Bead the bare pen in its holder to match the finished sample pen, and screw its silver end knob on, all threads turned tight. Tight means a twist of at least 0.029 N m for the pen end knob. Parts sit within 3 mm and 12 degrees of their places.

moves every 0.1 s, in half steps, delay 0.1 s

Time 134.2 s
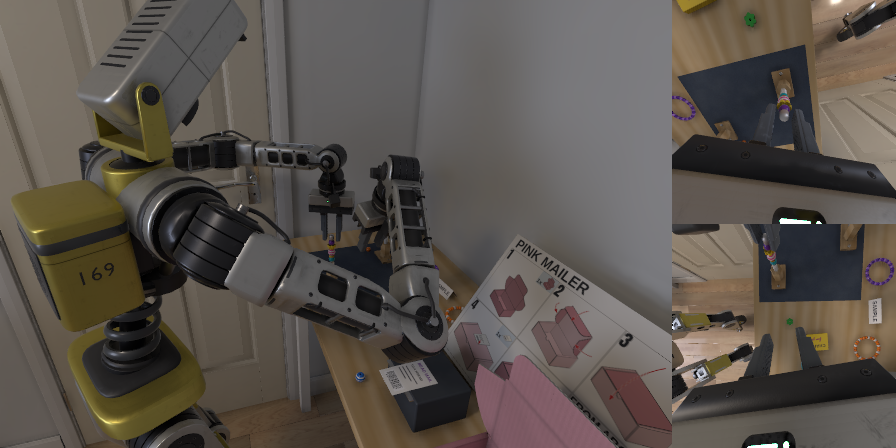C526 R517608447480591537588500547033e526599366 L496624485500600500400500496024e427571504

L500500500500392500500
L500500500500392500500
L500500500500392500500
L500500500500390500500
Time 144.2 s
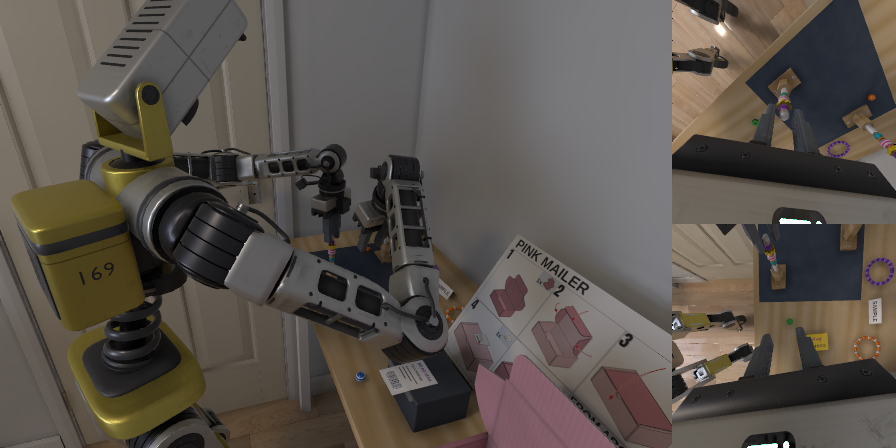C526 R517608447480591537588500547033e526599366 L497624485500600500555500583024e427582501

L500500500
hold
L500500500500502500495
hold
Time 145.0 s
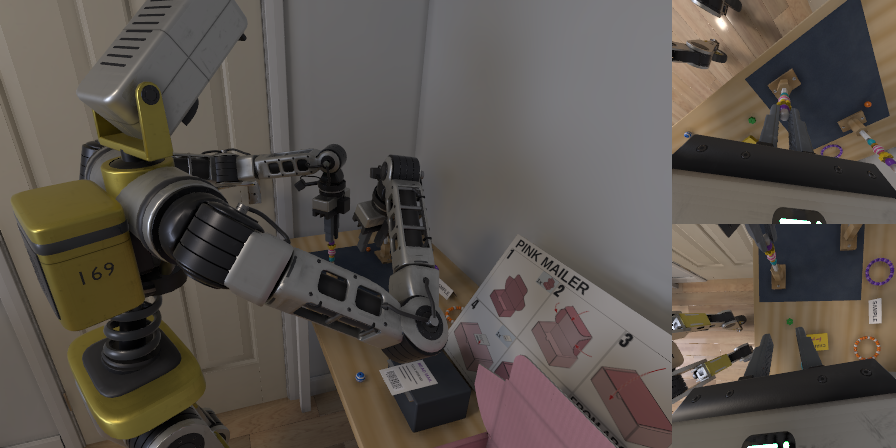C526 R517608447480591537588500547033e526599366 L497624485500600500551500586012e427582501

L500500500500504500500
L500500500500524500500
L499500502500548500496
L499500502500574500500
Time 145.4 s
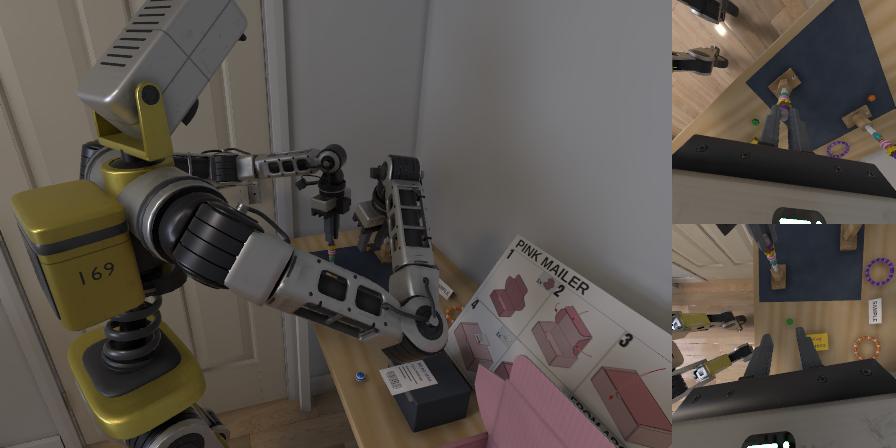C526 R517608447480591537588500547033e526599366 L497624485500600500562500578012e427582501

L500500500500596500500
L500500500500606500500
L500500500500608500500
L500500500500610500500
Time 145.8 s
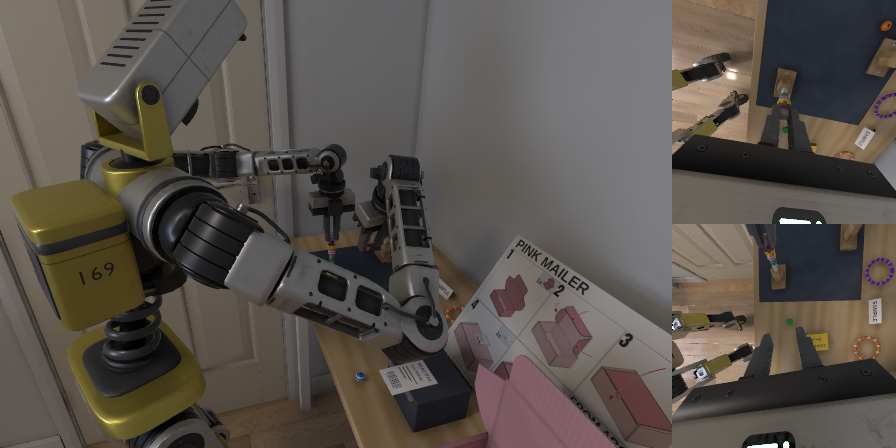C526 R517608447480591537588500547033e526599366 L496625485500600500600500507012e427579502

L500500500500610500500
L500500500500608500500
L500500500500608500500
L500500500500608500500
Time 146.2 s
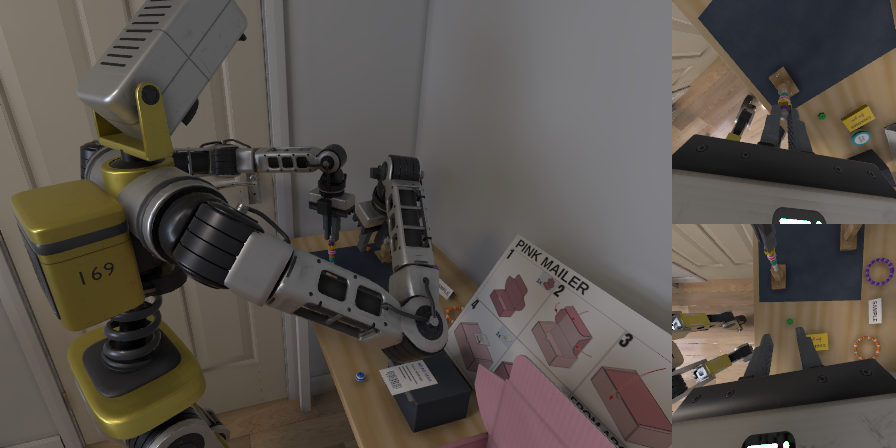C526 R517608446480591537588500547033e526599366 L496625485500600500579500438012e427577503

L500500500498610499500
L500500500498610499500
L500500500500608500500
L500500500500608500500
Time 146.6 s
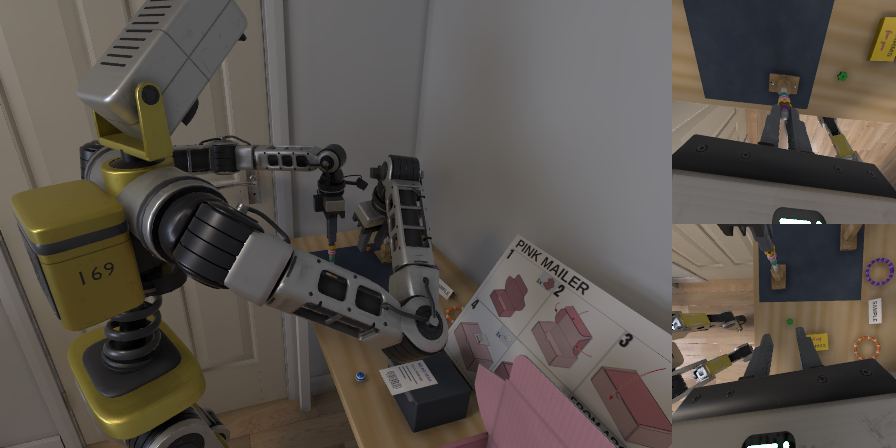C526 R517608447480591537588500547033e526599366 L496625485500600500497500400012e427574504

L501500498500610500500
L500500500500610500500
L500500500500610500500
L500500500500610500500
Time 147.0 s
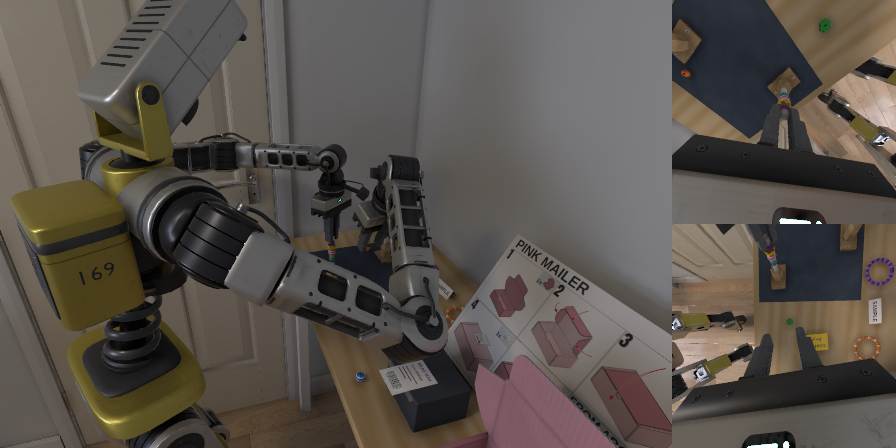C526 R517608447480591537588500547033e526599366 L496625485500600500424500435012e427572504

L501500498500610500500
L500500500500608500500
L498500499500608500500
L500500500499610502500
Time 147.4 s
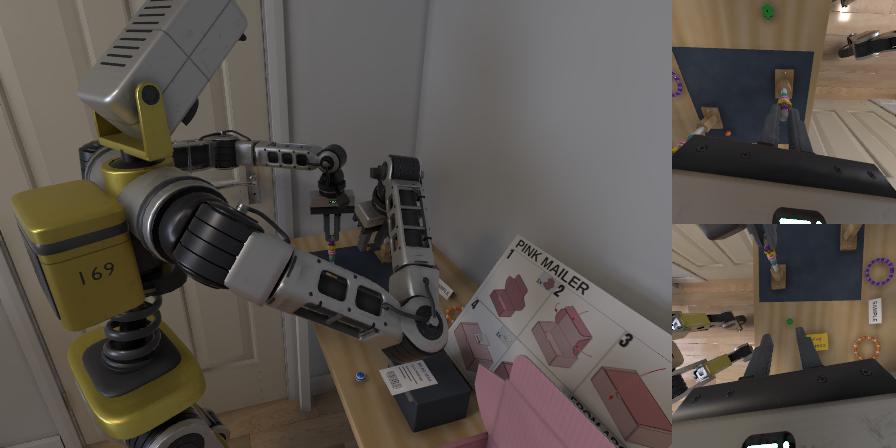C526 R517608446480591537588500547033e526599366 L497625485500600500400500502013e427571504

L500500500499610502500
L500500500500610500500
L500500500500606500500
L500500500500586500500
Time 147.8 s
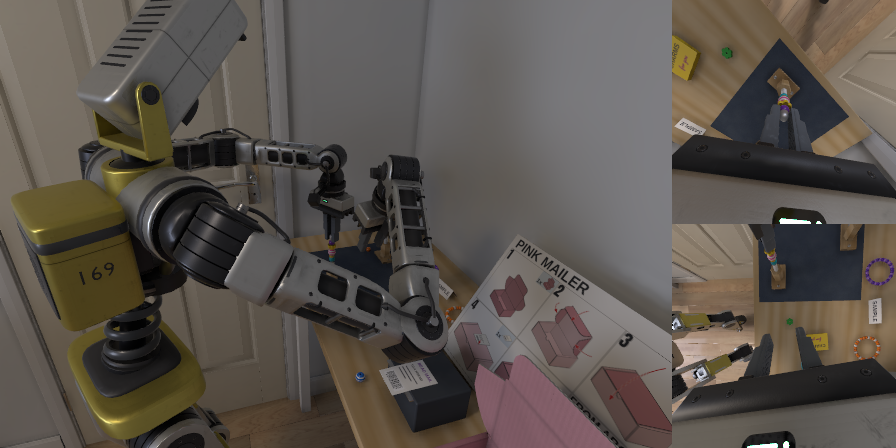C526 R517608447480591537588500547033e526599366 L496625485500600500434500575013e427570504

L500500500500562500500
L500500500500532500500
L500500500500510500500
hold
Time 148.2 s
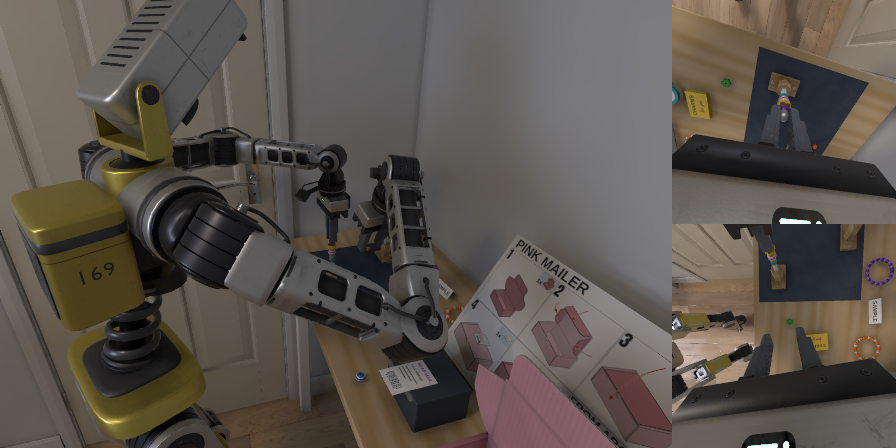C526 R517608447480591537588500547033e526599366 L496625485500600500467500594012e427569504

hold
L500500500500524500500
L500500500500546500500
L500500500500554500500
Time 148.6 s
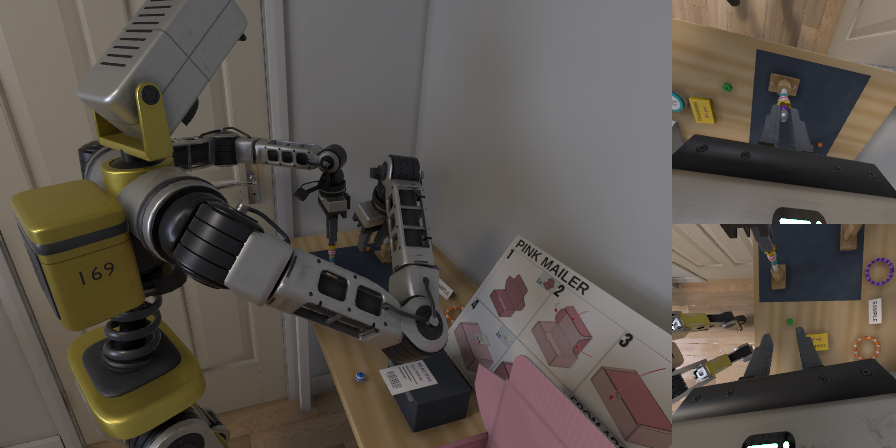C526 R517608447480591537588500547033e526599366 L496625485500600500484500599012e427569504

L500500500500550500500
L500500500500532500500
hold
hold
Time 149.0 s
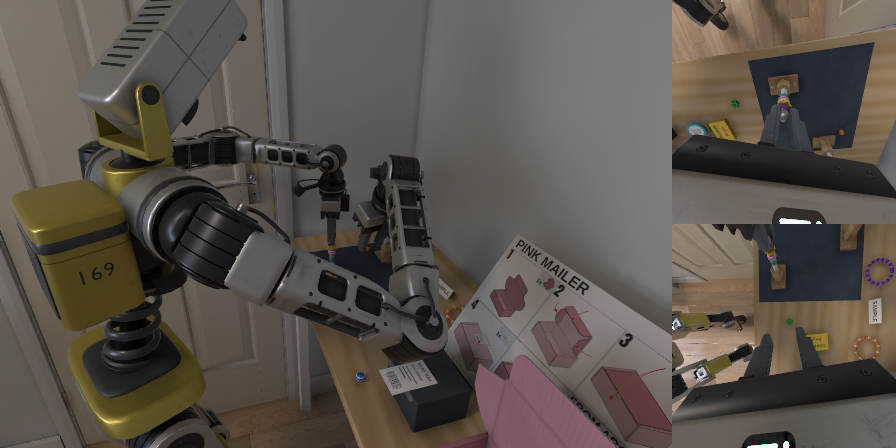C526 R517608447480591537588500547033e526599366 L496625485500600500508500600012e427568504

L501500498500500500520
hold
hold
hold
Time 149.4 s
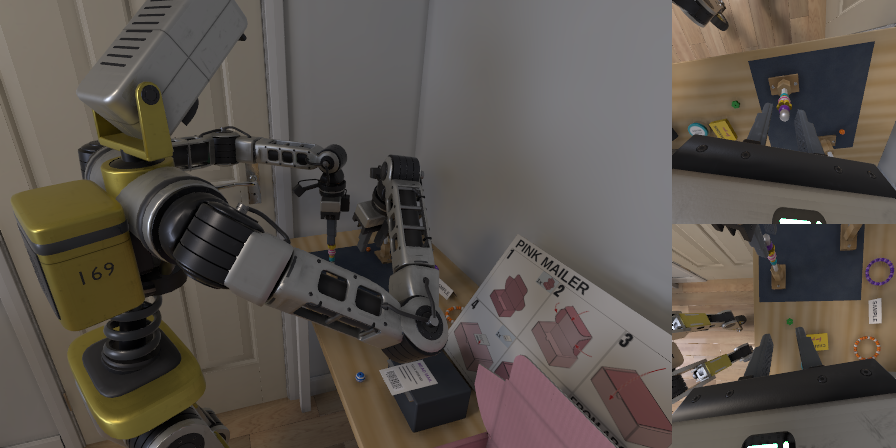C526 R517608446480591537588500547033e526599366 L497625485500600500508500600032e427568504

L499496502500500500518
L499482502
L498464499
L491446496501496494500
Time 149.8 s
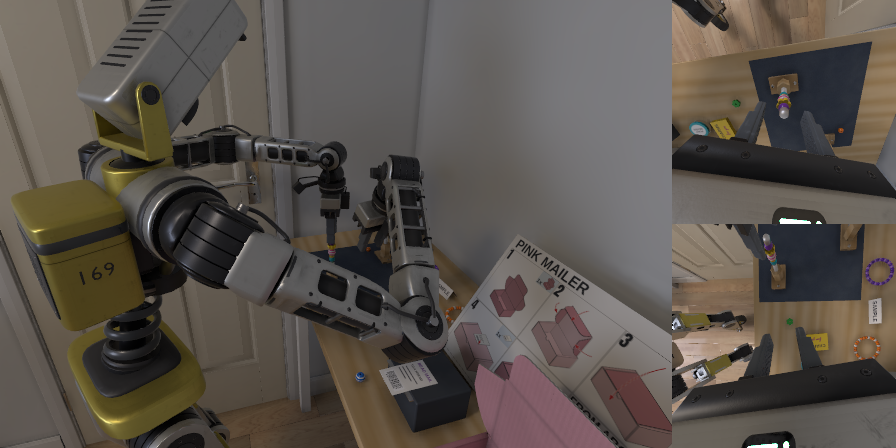C526 R517608447480591537588500547033e526599366 L496622485500600500509500600050e427568504

L481436493502492487500
L468446489504488482500
L459458485505486476500
L454466485506484474500
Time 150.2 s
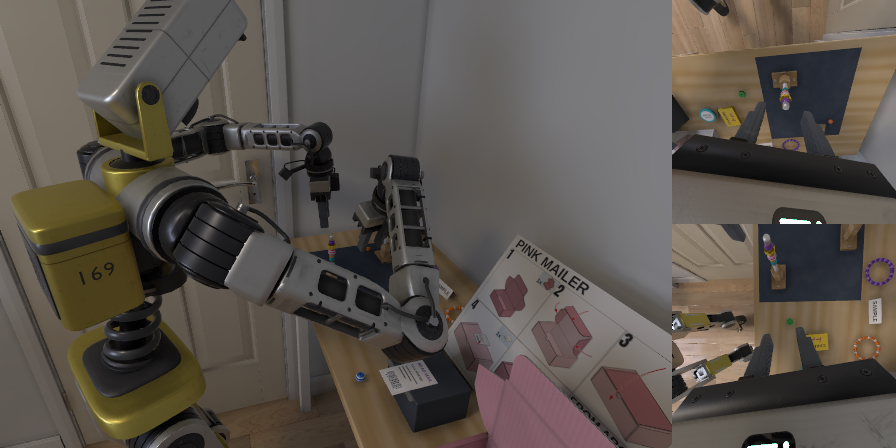C526 R517608447480591538588500547033e526599366 L491610482511599503501496600050e421562509

L456468486505484476500
L460472486504486478500
L462476486505488480500
L472480489503490484500
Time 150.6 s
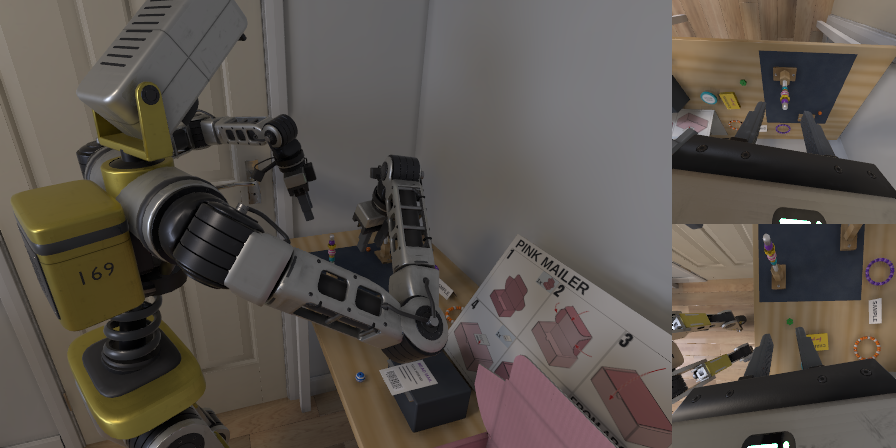C526 R517608447480591538588500547033e526599366 L482603479529595510489493599050e408560514

L481486493501494489500
L490494498500496496500
hold
hold
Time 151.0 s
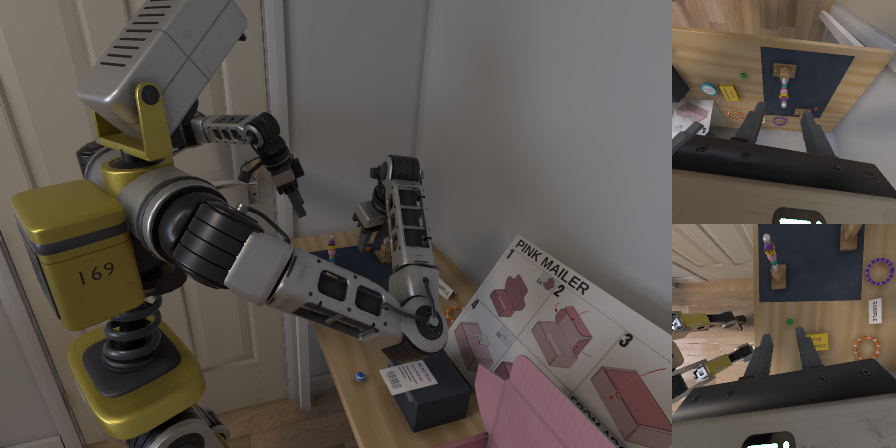C526 R517608447480591537588500547033e526599366 L478600478535593513484493598050e403560516

hold
hold
hold
hold
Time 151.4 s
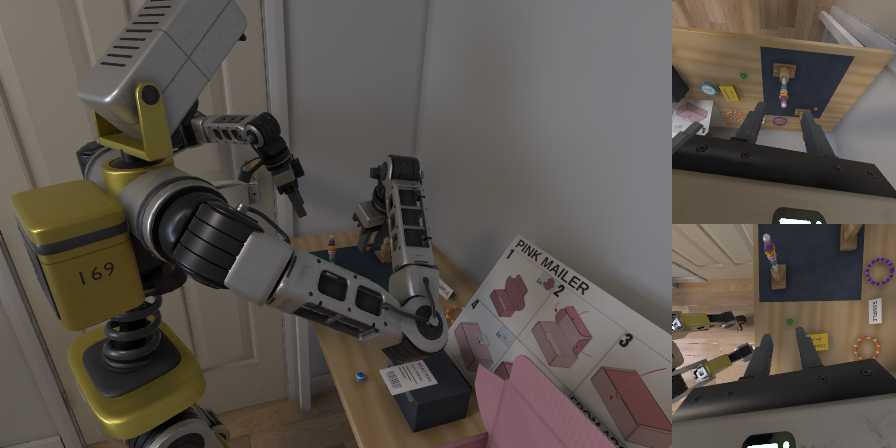C526 R517608447480591537588500547033e526599366 L478600478535593513484493598050e403560516

hold
hold
hold
